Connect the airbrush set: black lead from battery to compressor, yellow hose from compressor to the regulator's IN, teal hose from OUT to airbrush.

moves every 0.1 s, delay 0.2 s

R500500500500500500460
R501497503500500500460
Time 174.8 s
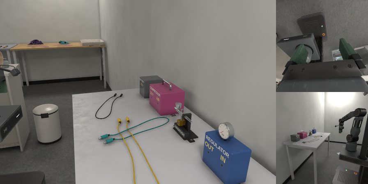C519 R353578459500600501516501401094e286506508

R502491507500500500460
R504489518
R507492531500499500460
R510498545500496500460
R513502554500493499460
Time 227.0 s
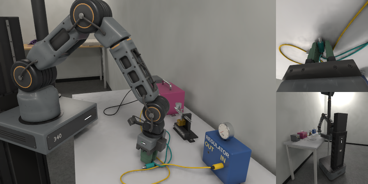C519 R508617408489599509558500581021e465499419

R505501495500502500500
R504500496500502500479
R502500498
R500500500500500500500
R500500500
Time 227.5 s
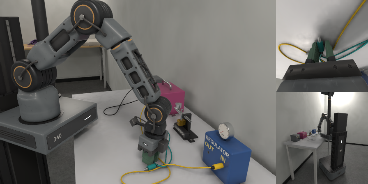C519 R510617406489599508561500580021e466500418

hold
hold
R500499500
R500493500
R500485500500501500500
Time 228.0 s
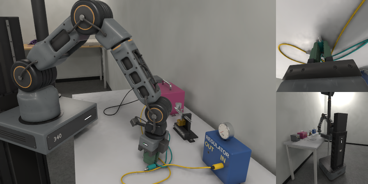C519 R510617406489599508561500579013e466500418

R502476499500508500500
R505471498500518500500
R507473498500530500500
R509478497500540500500
R513484495501546500500
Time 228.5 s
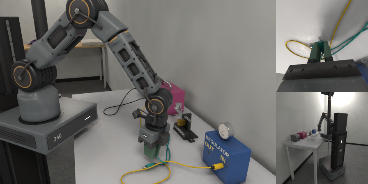C519 R511608406490599509570500572013e462495419

R517487493501547500500
R519493492500547500500
R521498492500547500500
R522502493500547500500
R522503493500546500500
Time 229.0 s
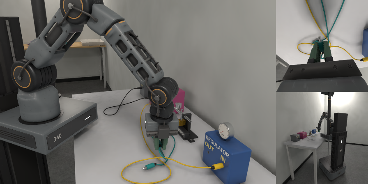C519 R518600403500599514600500501013e459493418

R522504494499547499500
R522504494500547499500
R523506495500546500500
R524506496500542500500
R523507497500529500500
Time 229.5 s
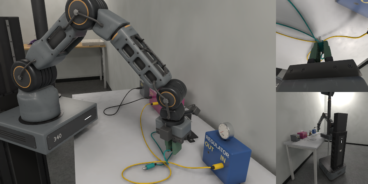C519 R529601400510599509567500426013e463497417

R521507498500514499500
R515506499
R509503500500501500500
hold
R501500500
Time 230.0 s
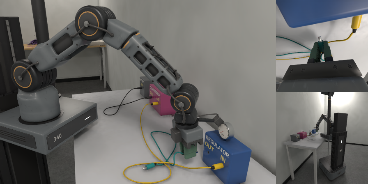C519 R540605399513599504530500405013e469504417

hold
hold
R506500499500500498500
R512500497501500496500
R516500498501500495500
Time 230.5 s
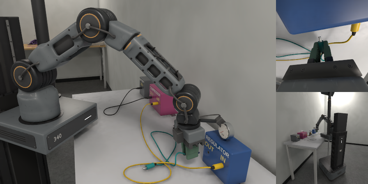C519 R542605399513599504530500405013e469505417

R515500500501500496500
R513500502
R510500502
R509500502
R509500503
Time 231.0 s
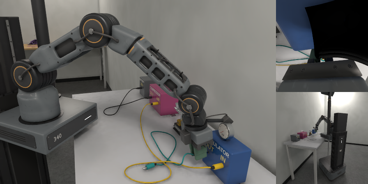C519 R549605399519598506530500405013e471509417

R511500503
R513500504
R515500504
R517500505
R517500505
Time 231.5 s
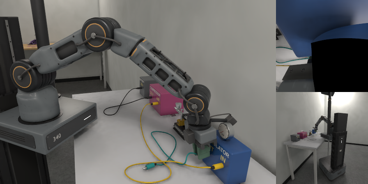C519 R551605399517598506530501405013e473512417

R512500504
R507500502
R502500501
R500500500
R498500500
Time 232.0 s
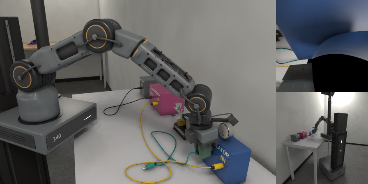C519 R552605400518598506530500405013e474513417

R498500500
R498500499
hold
hold
R498500499500500500510
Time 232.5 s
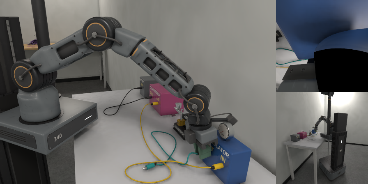C519 R552605400519598506530500405013e473511417

R497499499500500500508
hold
R499499500
R499497501
R495490500
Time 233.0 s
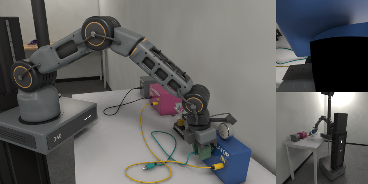C519 R551605399519598506530500405021e473511417

R487481499500501500500
R477477498500502500500
R472479498500512501500
R472486497501529501500
R476493498501542501500
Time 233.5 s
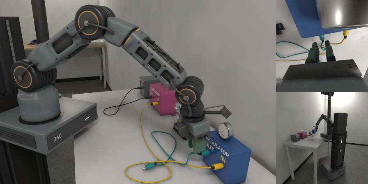C519 R545597399520598505527499404021e468504417

R479496498500547501500
R480497498500548501500
R480499498500549501500
R480500498501549501500
R480500499501550501500
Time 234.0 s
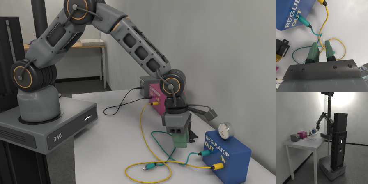C519 R533594397517598491453500412021e461493421

R479501499501551500500
R478501499501551500500
R478501500501550500500
R479502500501550500500
R480503500501550500500
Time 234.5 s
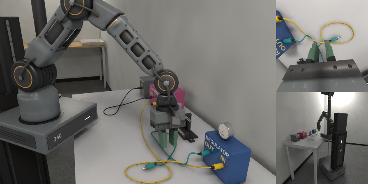C519 R522594396503599484402500481021e458490422

R479505500501551500500
R480508501501551499500
R481511501501550499500
R483515501501541499500
R486520501501527499500
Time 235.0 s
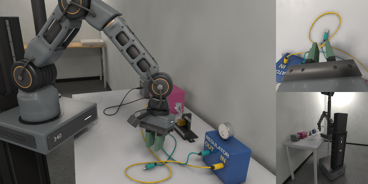C519 R511597397491599489424500565021e457489421

R491520501500513500500
R495514500500505500500
R499507500
hold
hold
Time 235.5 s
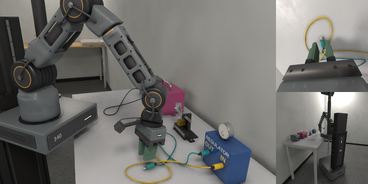C519 R506605397488599493451500587021e459492419

hold
R500506499
R500513499
R499520499500499500500
R499523499
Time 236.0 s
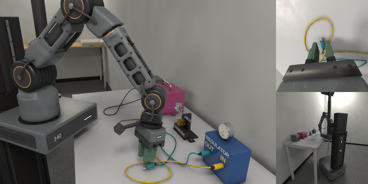C519 R506607397488599493451500587021e459493418

R499520499
R501514500
R505507503
R509502505
R512501507
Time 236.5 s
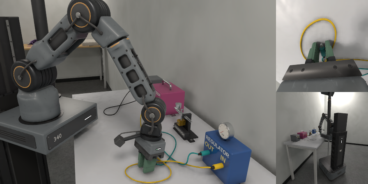C519 R506617396488599493450500587021e464498417

R513501507
R511501506
R508501505500500500479
hold
R503501501
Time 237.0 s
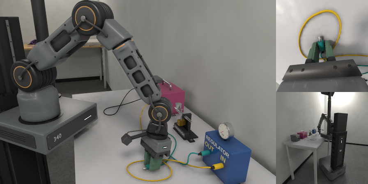C519 R511617399488599493450500587021e466501418

hold
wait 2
R499500500
R499493499
R499484500500499500500
R500473504500493500500
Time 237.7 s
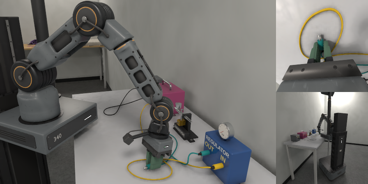C519 R512617400488599493450500587013e467501419

R501468509500484500500
R502470513500470500500
R503477517500458501500
R504485521500453501500
R504490523500452500500
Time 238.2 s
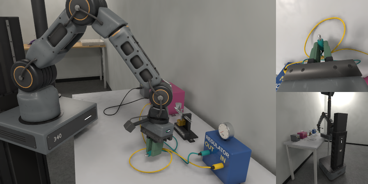C519 R512604403491599490432500573013e461493423

R504494525500452500500
R504496526500452500500
R504499526500452501500
R504500526500452501500
R504502527500452500500
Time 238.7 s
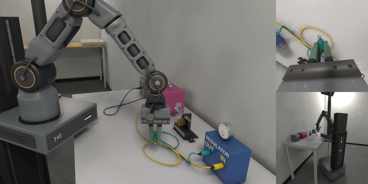C519 R514599414500599486400500505013e456487430

R505501527501452500500
R505502526501452500500
R506502526500452500500
R507504526500452500500
R508504527500451500500
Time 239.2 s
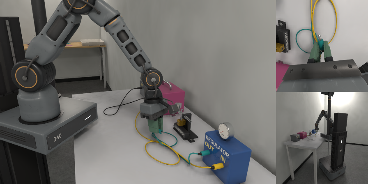C519 R516599428510599491432500427013e455486435

R510506527500452500500
R512507528500456500500
R513508526500471500500
R514508522500485500500
R510506515
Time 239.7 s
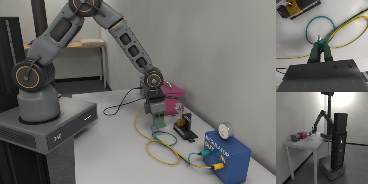C519 R520602443514599502517500401013e458488439

R506504508
R503501503
hold
hold
hold
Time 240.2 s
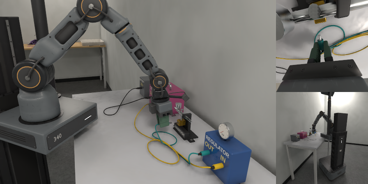C519 R525605450513599504530500405013e462492443

R507500497
R513499496500500501500
R515499497
R514499500
R512500502
R512500503
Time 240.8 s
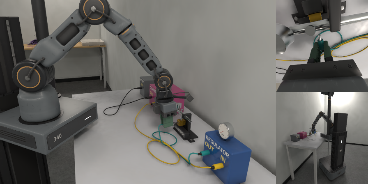C519 R529605449512599504530500405013e464494442

R511500504
R513500503
R514500503
R516500504
R513500503
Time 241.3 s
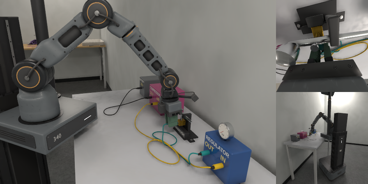C519 R533605450511599504530500405013e467497443

R512500503
R507500502
R502500500500500497500
R499500499
R498499499
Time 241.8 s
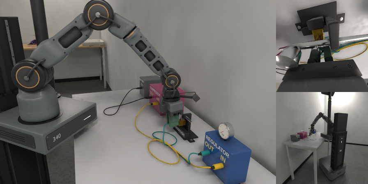C519 R534605451511599504530501405013e467498443

R497499499
R498499498
hold
hold
R497499499500500500510
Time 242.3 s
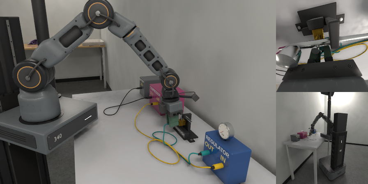C519 R534605451513599504530500405013e466497443

R497499499500500500507
hold
hold
R497499498
hold
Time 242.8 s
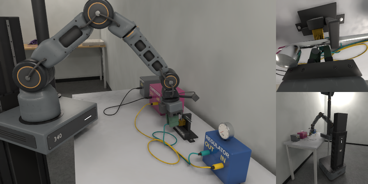C519 R534605451513599504530500405013e466497443

R499496500500500500525
R496487500
R490476498
R482465495
R474458492
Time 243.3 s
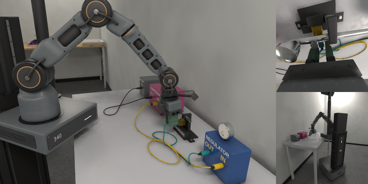C519 R533602450513599504530500405020e465495442

R468457490
R468463490
R473472492
R481481495
R489489497
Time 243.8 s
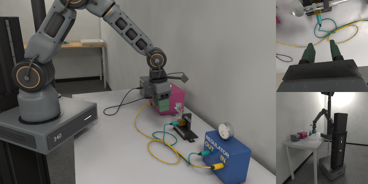C519 R520583446513599504530500405045e447480440

R495495498
hold
hold
hold
hold
